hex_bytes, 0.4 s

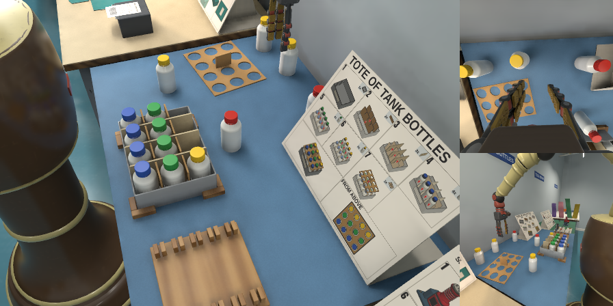R 138 612 978, 0 100 -1, 32 -1 -95, 54. Base. Camera 777, 0 75 66, 100 0 0

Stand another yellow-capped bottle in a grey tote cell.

A925B881B800800800980800800800
